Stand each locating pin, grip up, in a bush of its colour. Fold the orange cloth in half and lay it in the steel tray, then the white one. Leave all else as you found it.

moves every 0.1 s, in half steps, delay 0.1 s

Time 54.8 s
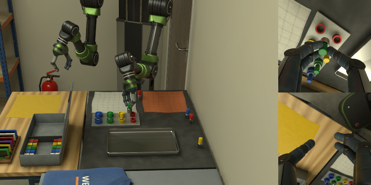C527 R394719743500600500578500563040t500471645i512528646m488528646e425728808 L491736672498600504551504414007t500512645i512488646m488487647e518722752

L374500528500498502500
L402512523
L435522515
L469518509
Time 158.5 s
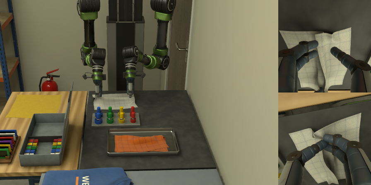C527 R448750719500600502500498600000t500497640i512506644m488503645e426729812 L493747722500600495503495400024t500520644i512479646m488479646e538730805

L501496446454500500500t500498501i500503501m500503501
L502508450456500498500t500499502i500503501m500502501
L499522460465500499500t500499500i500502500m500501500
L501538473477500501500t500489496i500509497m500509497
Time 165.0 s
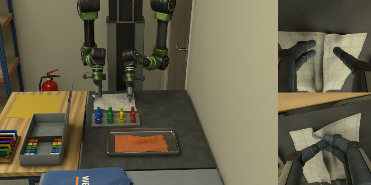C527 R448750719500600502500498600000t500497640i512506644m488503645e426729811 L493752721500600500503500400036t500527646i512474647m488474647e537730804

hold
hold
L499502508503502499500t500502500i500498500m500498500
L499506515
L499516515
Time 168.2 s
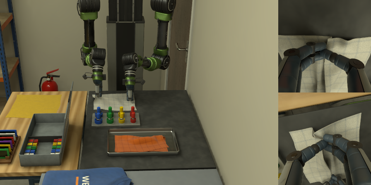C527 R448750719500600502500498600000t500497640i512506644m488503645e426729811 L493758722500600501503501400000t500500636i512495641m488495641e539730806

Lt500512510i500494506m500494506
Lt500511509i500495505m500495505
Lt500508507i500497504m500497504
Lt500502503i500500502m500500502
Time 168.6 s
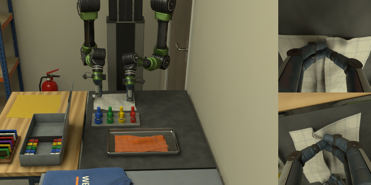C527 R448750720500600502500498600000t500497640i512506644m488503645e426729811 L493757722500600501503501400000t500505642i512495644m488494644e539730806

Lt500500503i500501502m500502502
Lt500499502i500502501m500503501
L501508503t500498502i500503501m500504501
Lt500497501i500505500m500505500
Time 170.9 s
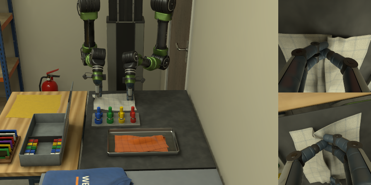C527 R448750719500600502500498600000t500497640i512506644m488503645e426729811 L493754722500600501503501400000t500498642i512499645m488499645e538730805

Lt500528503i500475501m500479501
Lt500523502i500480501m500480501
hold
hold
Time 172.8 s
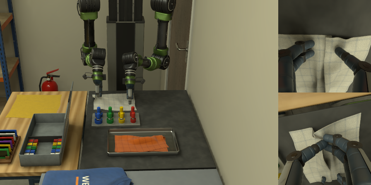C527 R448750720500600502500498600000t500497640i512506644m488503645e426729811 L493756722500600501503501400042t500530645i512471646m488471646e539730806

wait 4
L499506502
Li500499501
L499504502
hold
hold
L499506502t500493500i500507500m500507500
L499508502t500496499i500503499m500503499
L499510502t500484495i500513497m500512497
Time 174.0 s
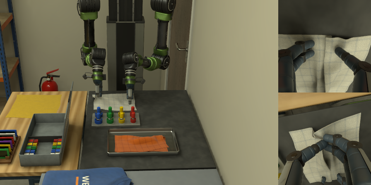C527 R448750720500600501500499600000t500497640i512506644m488503645e426729811 L493756722500600501503501400039t500529646i512471647m488474646e539730806

Lt500473489i500523493m500519494
Lt500471488i500526492m500521493
L501508498t500480491i500524492m500517494
L502506501t500489497i500514496m500511497
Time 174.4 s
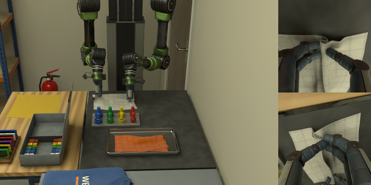C527 R448750720500600501500499600000t500497640i512506644m488503645e426729812 L493757722500600501503501400001t500507637i512487642m488490642e539730806

L501506503t500495500i500510498m500507499
L501508503t500499502i500507500m500504500
Lt500502503i500504501m500501501
L502512501t500504504i500502501m500499501
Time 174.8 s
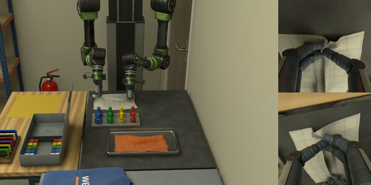C527 R448750720500600501500499600000t500497640i512506644m488503645e426729812 L493757722500600501503501400000t500505638i512490643m488492643e539730806

L502512501t500505504i500500502m500497502
Lt500498501i500505500m500503500
L502510501t500488494i500513496m500510496
Lt500481489i500518493m500515493
Li500518493m500516493
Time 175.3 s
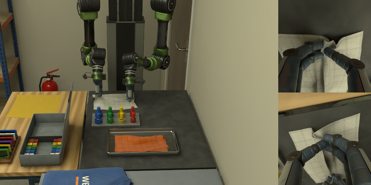C527 R448750720500600501500499600000t500497640i512506644m488503645e426729812 L493757722500600501503501400000t500506641i512491643m488493643e539730806

hold
hold
L503498499
L503488499
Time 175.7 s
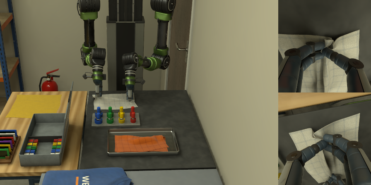C527 R448750720500600501500499600000t500497640i512506644m488503645e426729812 L493757723500600501503501400000t500503640i512493643m488494643e539730806

L501478498i500516493
L500470500t500484491m500515493
L499468502
L501470503
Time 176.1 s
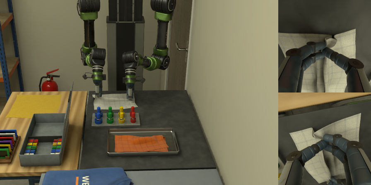C527 R448750719500600502500498600000t500497640i512506644m488503645e426729811 L493753722499600501503501400000t500504640i512494643m488494643e538730805

L501478503t500483490
Li500516492m500515492
hold
hold
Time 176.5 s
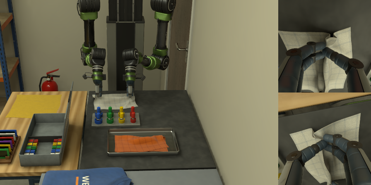C527 R448750719500600502500498600000t500497640i512506644m488503645e426729811 L493751722500600501503501400000t500504640i512494643m488494643e538730804

hold
L499498489501500498500
L499496477
L498498468
L498504468
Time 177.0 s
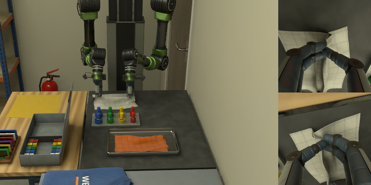C527 R448750720500600501500499600000t500497640i512506644m488503645e426729812 L493751720500600501503501400000t500504640i512494643m488494643e537730803

L499512472
L499520479
L499526483498500499500
L498526487t500483491i500515493m500515493
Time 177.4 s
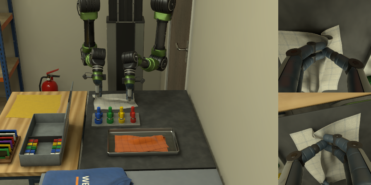C527 R448750720500600501500499600000t500497640i512506644m488503645e426729812 L493753715500600501503501400000t500504640i512494643m488494643e535730799

L499518491t500491495i500509496m500508496
Lt500505502i500496501m500496501
Lt500516505i500487503m500487503
Lt500518505i500486503m500485503
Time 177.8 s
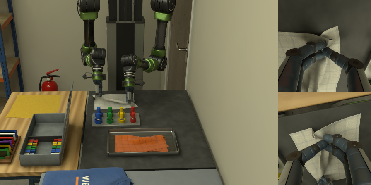C527 R448750720500600502500498600000t500497640i512506644m488503645e426729812 L493756713501600501503501400000t500505641i512492644m488493644e535730799

Lt500517504i500488502
Lt500507502i500495501m500495501
Lt500501500
hold
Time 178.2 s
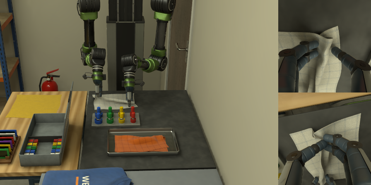C527 R448750720500600502500498600000t500497640i512506644m488503645e426729812 L492756713501600501503501400026t500523646i512480647m488480647e535730799

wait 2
L499496502
L499494502t500504500i500496500m500496500
L500486500t500508501i500492500m500492500
L501480503t500504501i500496500m500496500
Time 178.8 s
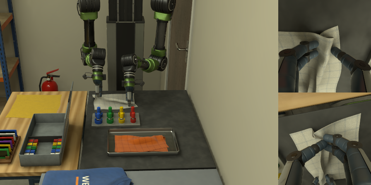C527 R448750720500600502500498600000t500497640i512506644m488503645e426729812 L492756713501600501503501400025t500522645i512479647m488479647e535730799

L500474513t500509500i500490500m500490500
L501474523t500509500i500491500m500490500
L500480532
L502488532
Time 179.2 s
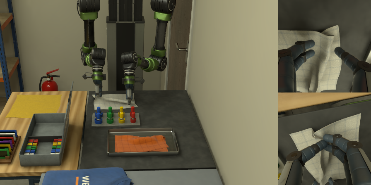C527 R448750719500600502500498600000t500497640i512506644m488503645e426729812 L492751715501600501503501400048t500533646i512468647m488468647e535730799

hold
L501498511
L501500504
hold
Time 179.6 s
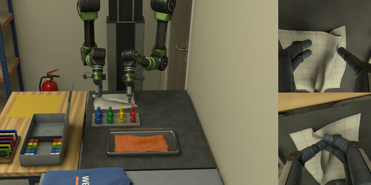C527 R448750720500600501500499600000t500497640i512506644m488503645e426729812 L493751718501600501503501400053t500536646i512466647m488465647e536730801

hold
hold
L500492494492500499500t500495500i500505500m500505500
L499486483483500501500t500490500i500510500m500510500
L499482472477500501500t500496499i500503499m500503499
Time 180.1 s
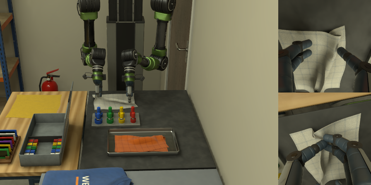C527 R448750720500600501500499600000t500497640i512506644m488503645e426729812 L493750718501600499503499400049t500534646i512467647m488467647e536730801

L499482470475500500500t500487497i500510498m500510498
L500486468477500499500t500494500i500506500m500506500
L499492470481500500500t500496500i500509500m500509500
L499496470483500501500t500497501i500503501m500504501
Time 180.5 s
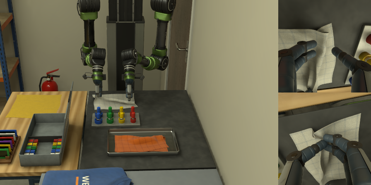C527 R448750720500600502500498600000t500497640i512506644m488503645e426729812 L492747712501599485503485401029t500523645i512477646m488476646e537730802

L499498470483500501500t500496500i500505500m500505500
L499502470483500501500i500505500m500505500
L499506472483500501500t500496500i500505500m500505500
L499518479487500500500t500497499i500502499m500502499
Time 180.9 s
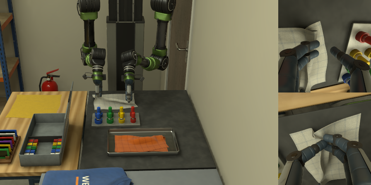C527 R448750720500600502500498600000t500497640i512506644m488503645e426729812 L492747706501597476503476403020t500520645i512482647m488482647e537730803

L500528487492500499500t500488496i500509497m500509497
L501536496t500498500i500502500m500502500
L501538503t500492497i500507498m500507498
L499526504t500505502i500497501m500497501
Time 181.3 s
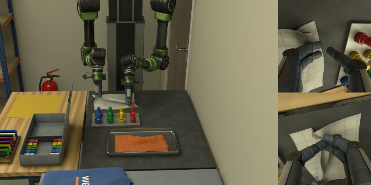C527 R448750720500600502500498600000t500497640i512506644m488503645e426729812 L492752704501596471503471404008t500513644i512488645m488487645e538730804

L499514504t500503502i500497501m500498501
hold
Lt500502501
hold
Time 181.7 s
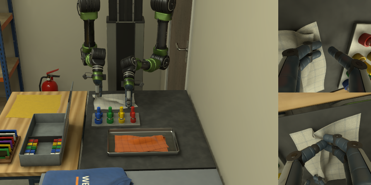C527 R448750720500600502500498600000t500497640i512506644m488503645e426729812 L492755704501596471503471404013t500516645i512485646m488486646e538730805

hold
L501500503
L501502503498500499500
L501504503
L499504502
L499504502
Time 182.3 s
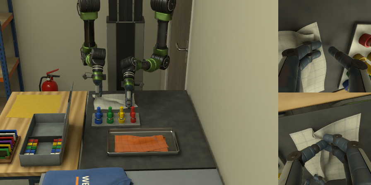C527 R448750720500600502500498600000t500497640i512506644m488503645e426729812 L492756704501596470503470404014t500516645i512485646m488486646e539730806

L499506502
hold
Lm500499501
Li500499501m500498501
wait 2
L500504494
L499504485499500502500i500498502m500497502
L499504472
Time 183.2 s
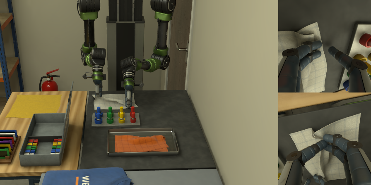C527 R448750720500600501500499600000t500497640i512506644m488503645e426729811 L492756704501596470503470404013t500516645i512486646m488486646e539730806

L500506460
L499506451m500499501
L500506448
L502506450m500501500
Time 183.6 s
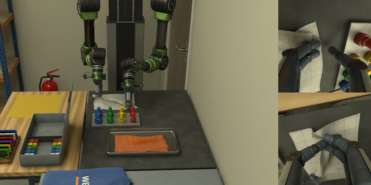C527 R448750720500600501500499600000t500497640i512506644m488503645e426729812 L492755699500596471503471404016t500516645i512484647m488483647e536730802

L502504456i500501500
L502504467m500502500
Li500502500m500502500
L501504490
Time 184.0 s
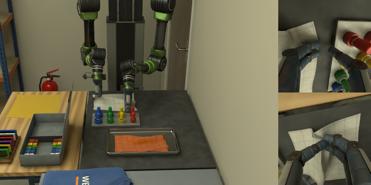C527 R448750720500600501500499600000t500497640i512506644m488503645e426729812 L491755692500596471503471404015t500516645i512484647m488483647e533730797

Li500502500
Lt500503501i500502499m500502499
Lt500504502
hold
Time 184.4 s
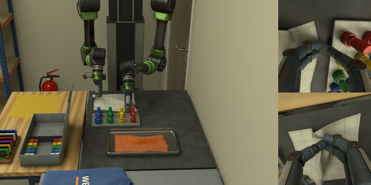C527 R448750720500600501500499600000t500497640i512506644m488503645e426729811 L491755691500596470503470405011t500513644i512485647m488485647e533729796

L502498501t500506503
L501486504t500507503i500499500m500499500
L500472513504500499500t500510502i500497500m500497500
L499462529511500499500t500509502
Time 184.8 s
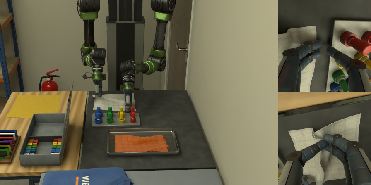C527 R448750720500600502500498600000t500497640i512506644m488503645e426729811 L491754691500596470503470405013t500516646i512486646m488485646e533729796

L498460546519500500500t500504499i500495500m500495500
L500468559523500501500t500500499
L500478563525500502500t500502499i500494500m500494500
L505488563527500501500m500496500
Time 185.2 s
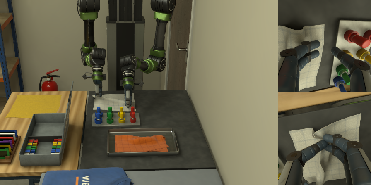C527 R448750719500600502500498600000t500497640i512506644m488503645e426729812 L491749697500598479503479402023t500522646i512481646m488481646e533729795

L507496563527500501500t500505500i500494500m500494500
L507498561527502501500
L507504561525500500500t500505500i500495500m500495500
L505508554523500499500
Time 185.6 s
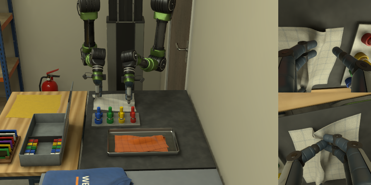C527 R448750719500600502500498600000t500497640i512506644m488503645e426729812 L492748710500600496503496400034t500526646i512475646m488475647e533729796

L505518544519500500500
L504528527
L502536513
L501538504
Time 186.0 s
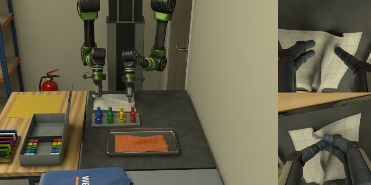C527 R448750720500600501500499600000t500497640i512506644m488503645e426729812 L493750716500600505503505400039t500529646i512472647m488472647e534730798

L501532503
L501520503
hold
hold
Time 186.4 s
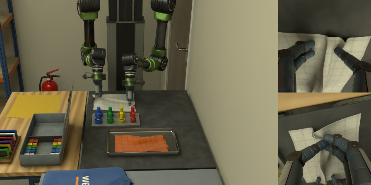C527 R448750720500600502500498600000t500497640i512506644m488503645e426729812 L493756717500600506503506400039t500529646i512472647m488472647e535730800

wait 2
Lt500501500
L501502504
L499504508
L499502515
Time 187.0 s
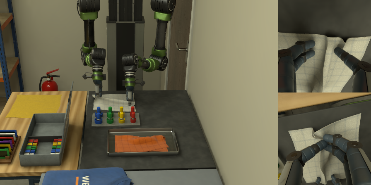C527 R448750720500600502500498600000t500497640i512506644m488503645e426729811 L493756717500600505503505400039t500529645i512472647m488472647e535730800

L499502521
L498502527
L499504527
L499504527t500497500
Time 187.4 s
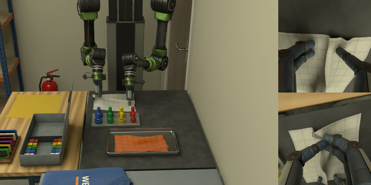C527 R448750719500600502500498600000t500497640i512506644m488503645e426729812 L493756719500600505503505400043t500532646i512472647m488472647e536730802

L500502525t500496500
L499502523t500495500
L500504519t500494500
L499504515
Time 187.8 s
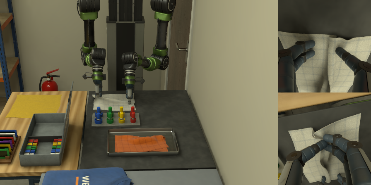C527 R448750720500600502500498600000t500497640i512506644m488503645e426729812 L492756723500600505503505400042t500531646i512472647m488472647e538730804

L501502511t500494499
hold
Lt500494499
hold
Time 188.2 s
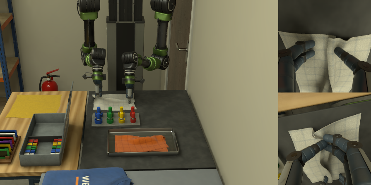C527 R448750720500600502500498600000t500497640i512506644m488503645e426729812 L492756724500600505503505400038t500528645i512472647m488472647e538730805

hold
L499502502i500502500m500502500
L500504500t500491497i500507498m500508498
L501506498t500482494i500514496m500514496
L501506496t500473489i500521493m500521493
L501502496t500477490i500518494m500518494
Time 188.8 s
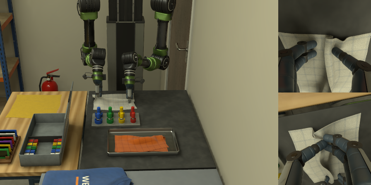C527 R448750720500600501500499600000t500497640i512506644m488503645e426729812 L492757724500600505503505400024t500520643i512478645m488479645e538730805

L501500496496500501500t500489496i500511497m500511497
L500504500494500500500t500500503i500503501m500502501
L501506503492500499500t500505505i500499503m500498503
L501508503492500499500t500506505i500498503m500497503
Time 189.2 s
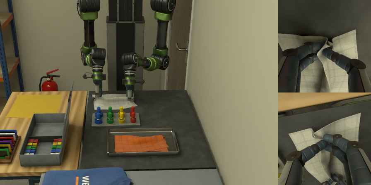C527 R448750720500600502500498600000t500497640i512506644m488503645e426729812 L493757723500600504503504400000t500504638i512490642m488491642e538730805

L501510503t500506504
L501510503t500505503i500497502m500497502
L501508503t500505503
Li500496503m500495503
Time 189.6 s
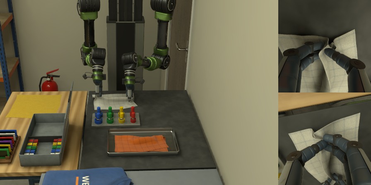C527 R448750720500600501500499600000t500497640i512506644m488503645e426729812 L492757723500600500503500400000t500508642i512490643m488491643e539730806

Lt500506503
L501506503
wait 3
Lt500499500i500500501m500500501
Lt500490496i500507498m500508498
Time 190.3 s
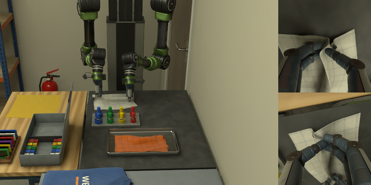C527 R448750720500600501500499600000t500497640i512506644m488503645e426729811 L493757723500600500503500400002t500509643i512490644m488490644e539730806

L501506503t500481489i500515493m500515493
Lt500478487i500518492m500518492
Lm500517492
hold
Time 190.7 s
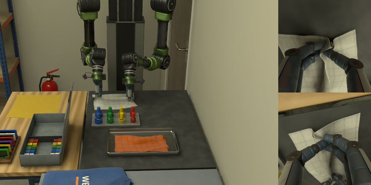C527 R448750720500600501500499600000t500497640i512506644m488503645e426729811 L493757723500600501503501400000t500504641i512492643m488493644e539730807

hold
L500506500
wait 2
L501490498
L501476496
L501462496
L500458500i500517492
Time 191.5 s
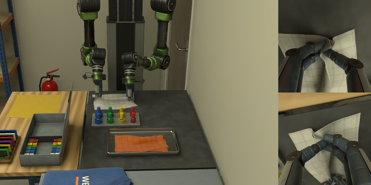C527 R448750719500600502500498600000t500497640i512506644m488503645e426729811 L493755723500600501503501400000t500504641i512493644m488494644e539730805

L499468502
hold
hold
hold
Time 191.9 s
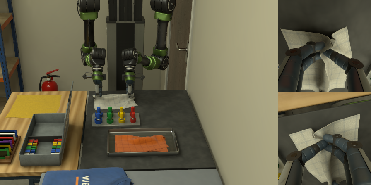C527 R448750720500600501500499600000t500497640i512506644m488503645e426729811 L492750723500600501503500400000t500504641i512493644m488494644e538730804

hold
R499478502 L502480501
R499458502 L502460501
R501440498 L501442498
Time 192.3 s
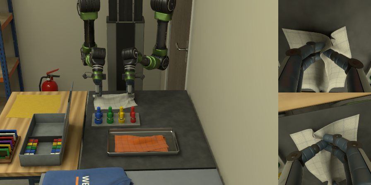C527 R448747719500600501500499600000t500497640i512506644m488503645e426730810 L493748722500600500503500400000t500504641i512493644m488494644e537730803

R501434496498500499500 L501436496
R501424490494500500500 L499426489496500501500
R501416485492500499500 L501418485494500500500
R502408482491502501500 L500412481492500499500
